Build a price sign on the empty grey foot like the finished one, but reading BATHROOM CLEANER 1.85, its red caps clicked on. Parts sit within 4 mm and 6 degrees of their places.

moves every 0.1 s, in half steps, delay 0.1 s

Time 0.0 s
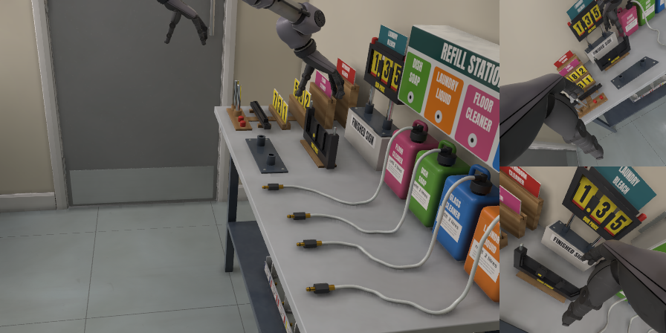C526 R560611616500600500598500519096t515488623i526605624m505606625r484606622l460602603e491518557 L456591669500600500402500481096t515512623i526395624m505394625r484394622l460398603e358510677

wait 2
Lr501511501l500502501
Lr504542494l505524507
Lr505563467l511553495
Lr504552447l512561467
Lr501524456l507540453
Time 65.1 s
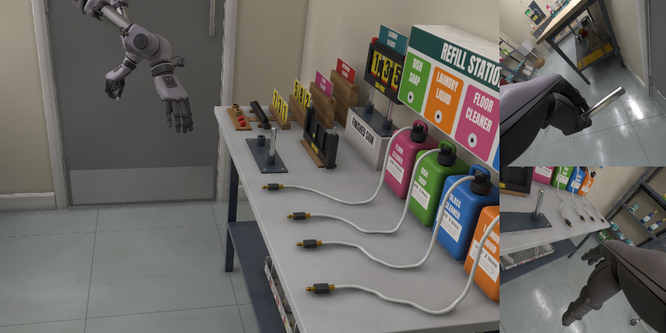C526 R457636607500600500558500419096t515488623i526605624m505606625r484606622l460602603e374544645 L372678776500600500591500542010t514467625i521442626m505443625r488457556l472460551e370555801

hold
L503500500503500500500
L505500503504500499500
L514504507507498496500
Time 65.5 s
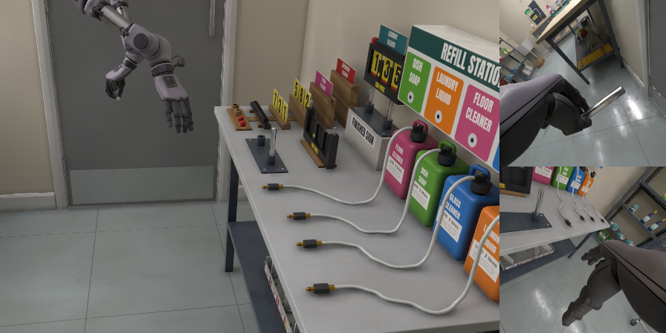C526 R457636607500600500558500419096t515488623i526605624m505606625r484606622l460602603e374544645 L372678776500600502591499542010t514467625i521442626m505443625r488457556l472460551e370556801

L519506510512498495500
L529506513518498493500
L534508513521498491500
L542508517524496488500
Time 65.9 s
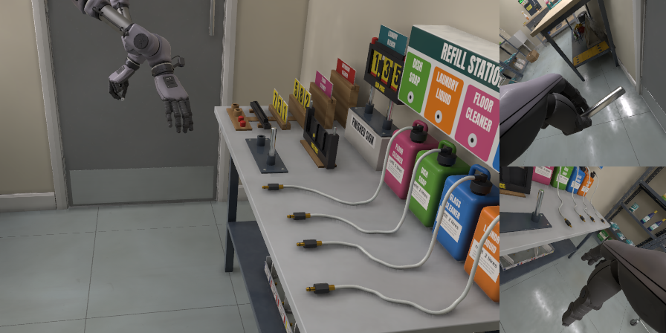C526 R457636607500600500558500419096t515488623i526605624m505606625r484606622l460602603e374544645 L378679779505599513590490542010t514467625i521442626m505443625r488457556l472460551e371557800

L548508518526494484500
L556504518528494480500
L561504515531492477500
L570500513530490473500
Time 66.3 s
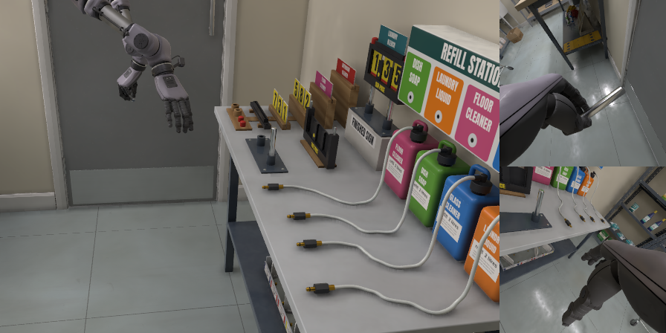C526 R457636607500600500558500419096t515488623i526605624m505606625r484606622l460602603e374544645 L389680784516594532586471543010t514467625i521442626m505443625r488457556l472460551e372559798

L576498508532488469500
L583492504531486465500
L586488497528486462500t505470487i499516494
L590482491524484457500
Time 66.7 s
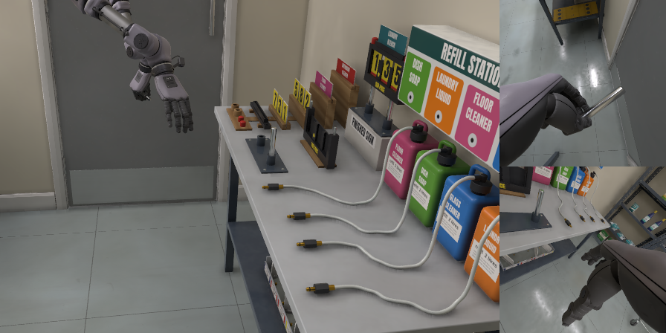C526 R457636607500600500558500419096t515488623i526605624m505606625r484606622l460602603e374544645 L407679786532579552571444541010t515467625i521442626m505443625r488457556l472460551e373563794

L594478485520484452500
L598470477517484448500
L596466468513484446500
L594460460509482441500
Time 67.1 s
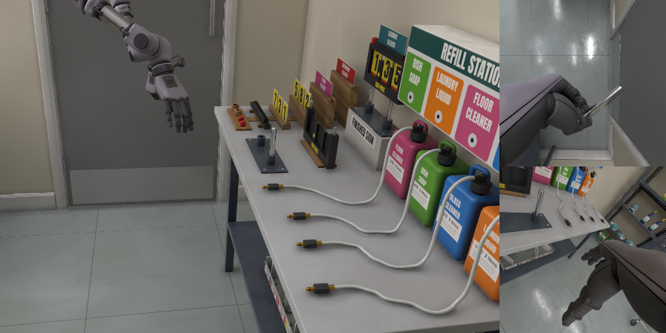C526 R457636607500600500558500419096t515488623i526605624m505606625r484606622l460602603e374544645 L427672782549558566542419540009t516466625i521441626m505443625r488457556l472460551e374566791

L593456452503484441500
L588452446497486440500
R500500500 L586448440493488438500
L576446432489490442500t502470487i499517493
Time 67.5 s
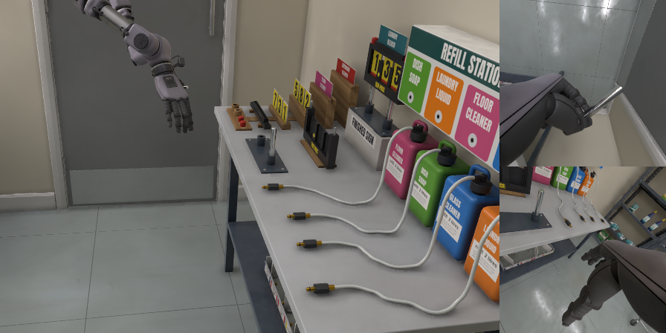C526 R457636607500600500558500419096t515488623i526605624m505606625r484606622l460602603e374544645 L445662772560535572501410543009t516466625i521441626m505443625r488457556l472460551e376569786

L570444427483492441500
L563444422479496442500
L556444423477500447500
L551444420474502449500
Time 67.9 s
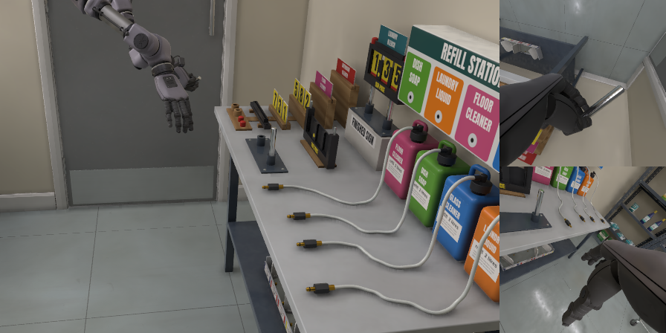C526 R457636607500600500558500419096t515488623i526605624m505606625r484606622l460602603e374544645 L459650756568520571465424554009t515467625i521441626m505443625r488457556l472460551e378572781

L542444419472504453500
L533448421472508456500
L528448420470510457500
L522454423470512463500
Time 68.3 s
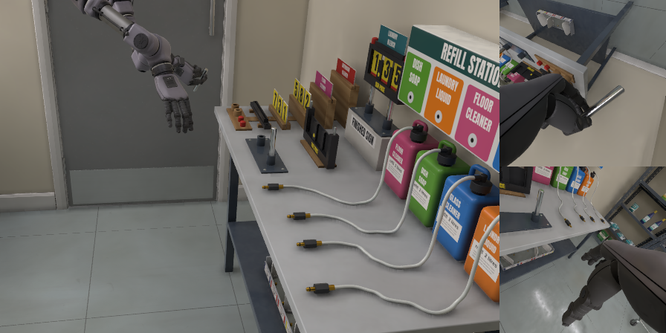C526 R457636607500600500558500419096t515488623i526605624m505606625r484606622l460602603e374544645 L467639740575511565448450569009t515467625i521442626m505443625r488457556l472460551e379575777

L517456426472514469500
L511460431474514472500
L508464437476514473500
L503472443478514479500
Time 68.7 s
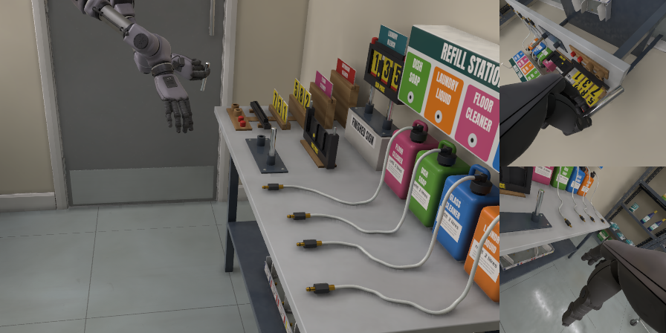C526 R457636607500600500558500419096t515488623i526605624m505606625r484606622l460602603e374544645 L470630725583506556447476581009t515467625i521442626m505443625r488457556l472460551e381576774

L502474452480514482500
L501478460484512487500
L500484469488510489500
L499488477491506492500
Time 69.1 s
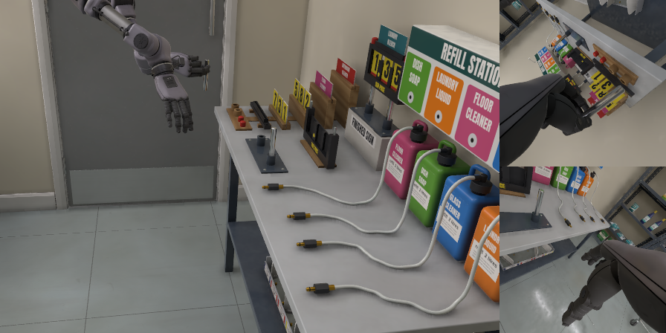C526 R457636607500600500558500419096t515488623i526605624m505606625r484606622l460602603e374544645 L470626716588503548452491587009t515467625i521442626m505443625r488457556l472460551e382577772

L500494487496504495500
L501496494499502498500
hold
hold
